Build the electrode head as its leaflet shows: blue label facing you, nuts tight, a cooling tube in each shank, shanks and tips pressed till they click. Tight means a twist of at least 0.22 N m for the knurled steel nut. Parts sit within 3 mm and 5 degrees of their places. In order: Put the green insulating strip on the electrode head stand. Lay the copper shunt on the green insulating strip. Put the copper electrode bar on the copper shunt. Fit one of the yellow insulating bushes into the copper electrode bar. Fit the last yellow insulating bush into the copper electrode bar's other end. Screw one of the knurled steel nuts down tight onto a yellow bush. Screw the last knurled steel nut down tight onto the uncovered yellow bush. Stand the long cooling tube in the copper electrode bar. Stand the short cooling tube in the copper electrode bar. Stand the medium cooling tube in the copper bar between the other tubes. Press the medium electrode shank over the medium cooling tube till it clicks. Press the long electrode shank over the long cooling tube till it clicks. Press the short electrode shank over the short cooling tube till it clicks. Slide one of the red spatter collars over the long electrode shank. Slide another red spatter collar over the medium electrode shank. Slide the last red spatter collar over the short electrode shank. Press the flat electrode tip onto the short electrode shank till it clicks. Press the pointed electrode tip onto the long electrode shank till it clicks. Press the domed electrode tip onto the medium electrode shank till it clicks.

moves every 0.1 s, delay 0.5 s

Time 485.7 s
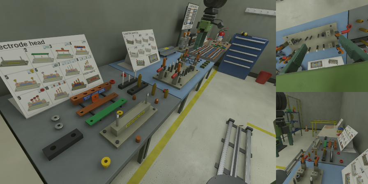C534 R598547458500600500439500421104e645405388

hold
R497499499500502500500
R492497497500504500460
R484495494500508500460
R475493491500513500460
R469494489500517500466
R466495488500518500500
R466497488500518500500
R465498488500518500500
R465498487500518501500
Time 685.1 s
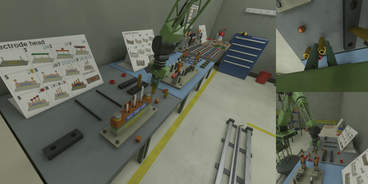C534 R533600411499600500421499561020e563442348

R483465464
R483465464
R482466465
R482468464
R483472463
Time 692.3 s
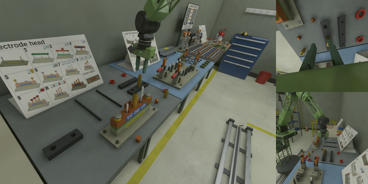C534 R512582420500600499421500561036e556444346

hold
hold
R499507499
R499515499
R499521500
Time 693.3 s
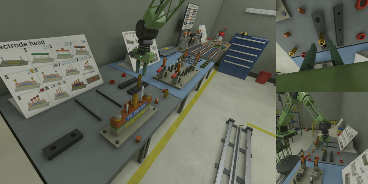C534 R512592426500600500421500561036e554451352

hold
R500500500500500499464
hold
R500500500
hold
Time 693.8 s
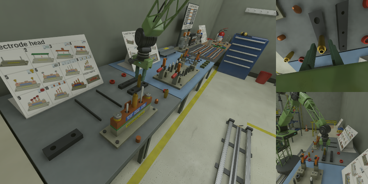C534 R512599426500600500421500561036e552454354

hold
hold
R500498500
R500492500
R500483500
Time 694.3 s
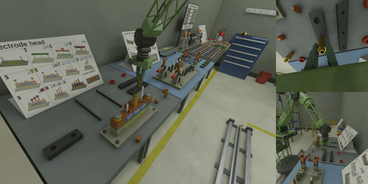C534 R512599426501600500421500561022e552455354

R500471497
R500463492
R500464481
R500469470
R500473461
R501473456
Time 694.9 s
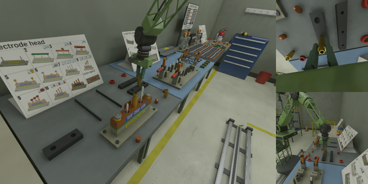C534 R512596426500600500421500561021e553453353

R501474453
R501474453
R500474453
R500474453
R500474453
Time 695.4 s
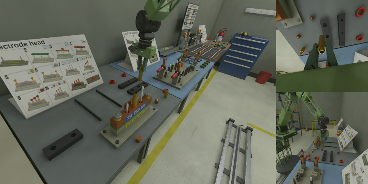C534 R512578414500600500421500561021e556438340

R501474454
R501476457
R500479462
R500487470
R500495479
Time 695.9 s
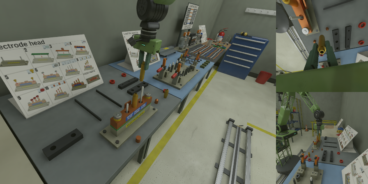C534 R512565389500600500421500561021e559422320

R500503489
R499508495
hold
R500502500
hold
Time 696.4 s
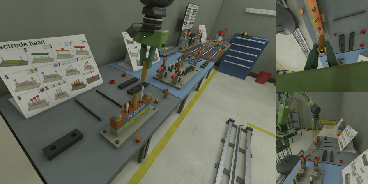C534 R512554366501600500421500561021e564410301

hold
R500502500
R501505501
R501507501
R500508500
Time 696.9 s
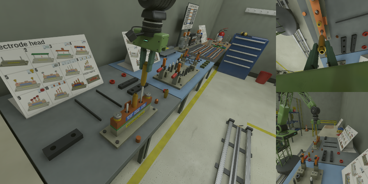C534 R512556364501600500421500561021e563411302

R500511500
R500517500
R500527500
R500534500
R500532500
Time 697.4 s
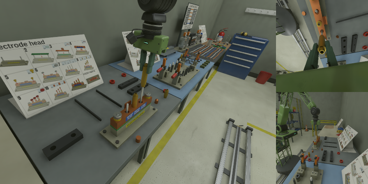C534 R512559365501600500421501561021e562412303

R500524500
R500516499
R500513500
R500510500
R500508500
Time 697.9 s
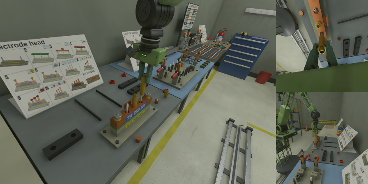C534 R512572365501600500421501561021e556418311

R500507500
R500506500
R500506500
R500507500
hold
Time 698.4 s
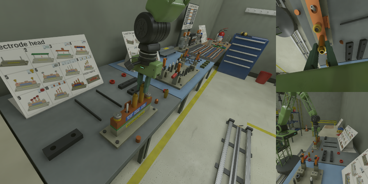C534 R512580365501600500421500561021e553421314

hold
R500505500
R500503500
R500501500
R500500500
R500499500
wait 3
R500498500
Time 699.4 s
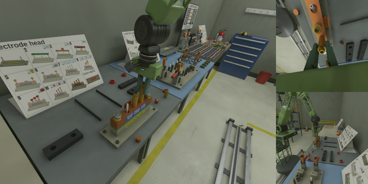C534 R512581365500600500421500561021e553422315

hold
R500499500500500500510
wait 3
R500499500
R500493500
R500486500
R500477500
R499472500
R500477499
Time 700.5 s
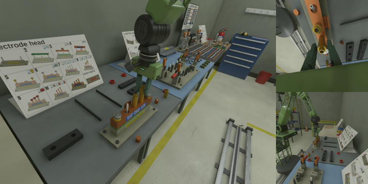C534 R512581365500600500421500561032e553422315

R500486500
R500493501
hold
hold
hold
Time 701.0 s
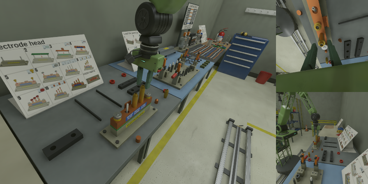C534 R512570365500600500421500561032e558416309

hold
B500499500
B500493502
B502482504
B504468507
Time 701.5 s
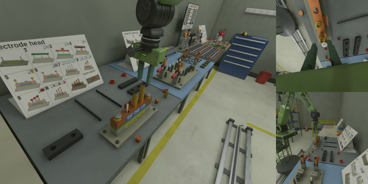C534 R512568365500600500421500561032e558415308

B505456510
B506448512
B506443513
B505442514
B505444513
B504450512
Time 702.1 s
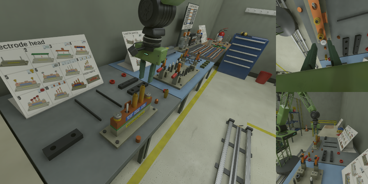C534 R515568370500600500420500560032e564416316

B502459510
B501470507
B501484504
hold
hold
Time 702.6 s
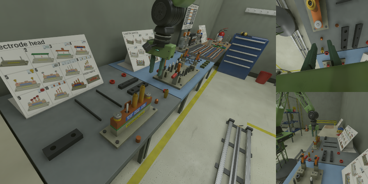C534 R527568388500600500417500556032e579415336

hold
hold
hold
hold
R503504503500500500504
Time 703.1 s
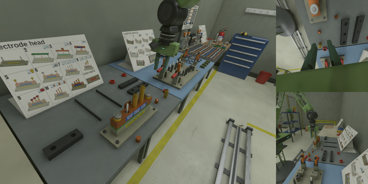C534 R532568395500600500416500555032e583415342

R508510506500501500500
R515519511500502500500
R521526516500503500500
R525531519500503500500
R526533520500503500500
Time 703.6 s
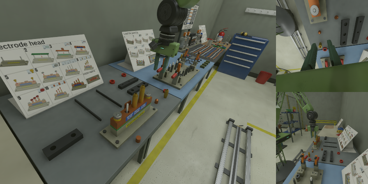C534 R532568394500600500416500555032e583415341

R526533520500503500500
R525532519500503500500
R520529516
R514526511501502500500
R507520506
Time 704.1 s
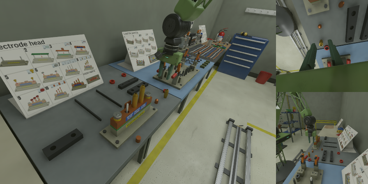C534 R542581402500600500419500558036e583420351

R503513502
R501506500
hold
hold
hold
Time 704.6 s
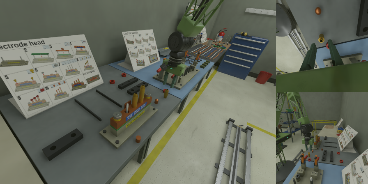C534 R553597410500600500421500562036e583431367

R500507498
R500514497
R499521498499500500500
R500522500
R500519501
R500512500
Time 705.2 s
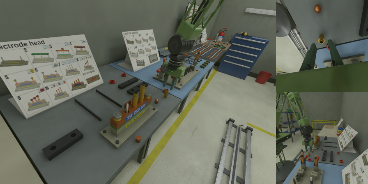C534 R553599410500600500421500562036e582432368

R500505500
hold
hold
R500500500500500500464
hold
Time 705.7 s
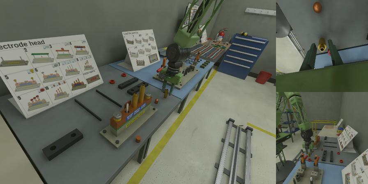C534 R553609409500600499421501562036e578438374

hold
hold
hold
hold
R500499499
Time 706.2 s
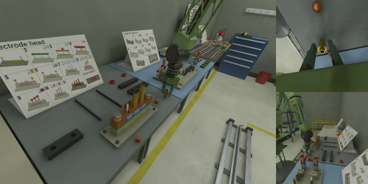C534 R553610409500600500421500562030e578439374

R498492498
R496484496
R490477488
R483472480
R477467473
R474465469
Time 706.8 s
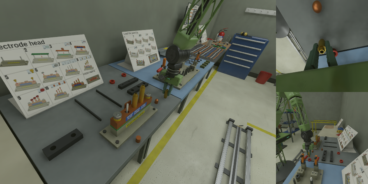C534 R553610409500600500421500562020e578439374

R473465467
R473465467
R473464468
R473464469
R473465468
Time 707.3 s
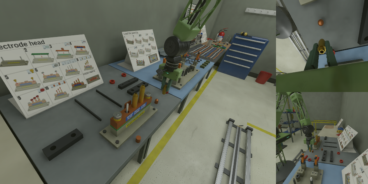C534 R544595400500600500421500562020e577427358

R473466467
R471469465
R469476464
R467488461
R466500460
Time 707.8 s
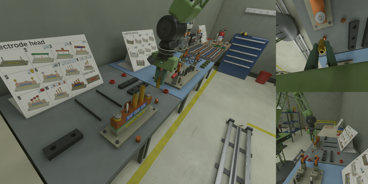C534 R529576383500600500421500562020e577416337

R466510460
R468516463
R474518470
R482517478
R490516487
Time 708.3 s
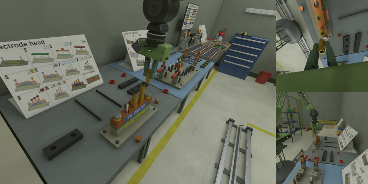C534 R515564365500600500421500562020e575412324

R496514495
R499508499
R500502500500499500500
hold
hold
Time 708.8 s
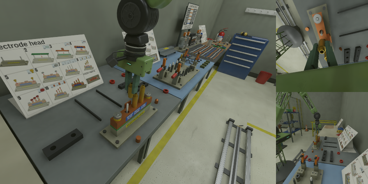C534 R499573347500600500421500562020e561418317

R500503500
R500506501
R500507501
R500507500
R500510500
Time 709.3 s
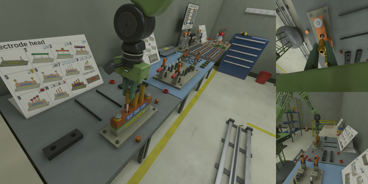C534 R498576347500600500421500561020e559419317

R499515500
R500518500
R500518500
R500515500
R501512500
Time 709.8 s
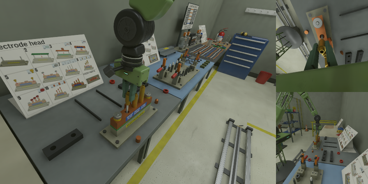C534 R498579347500600500421500561020e556421318

R500510500
R500508500
R500507500
R500506500
R500507500
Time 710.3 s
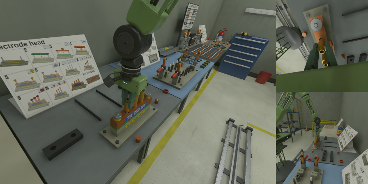C534 R498588347500600500421500561020e551426321

R500508500
hold
R500506500
R500505500
R500503500
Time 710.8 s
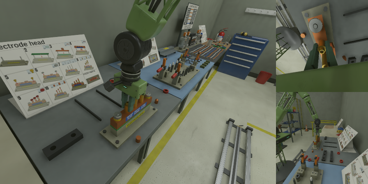C534 R498591347500600500421500561020e549427322

R500501500
R500499500
hold
hold
R500499500500500500511
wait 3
R500495500
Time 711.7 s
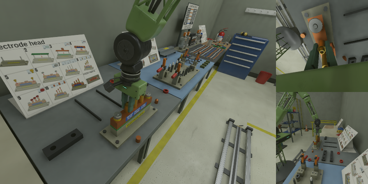C534 R498591347500600500421500561020e549428322

R500487500
R500477501
R499468503
R497468510
R493475520
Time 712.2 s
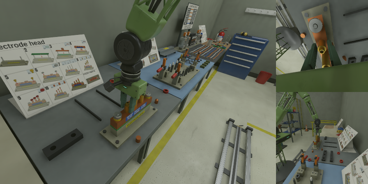C534 R498591347500600500421500561031e550427322

R488488533500500500518
R485497544
R484505550
R483512552
R482516551
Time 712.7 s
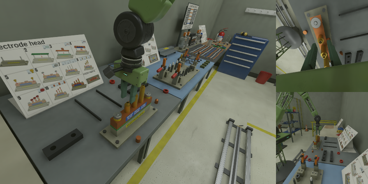C534 R497577350500600500421500561031e558420320

R483517551
R483518551
R483517551
R482517550
R483517550
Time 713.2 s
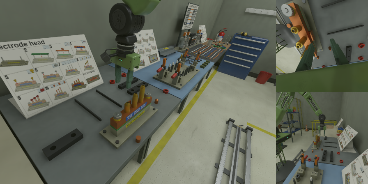C534 R489578375500600499421500561049e554430335

R483517551
R483517551
R483517550
R483517549
R485517544
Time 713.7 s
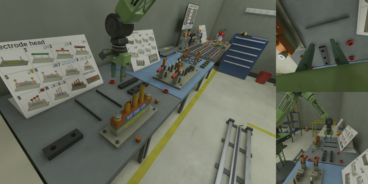C534 R481586399500600499421501561049e548443350

R488517534
R493516522
R496514511
R498511503
hold
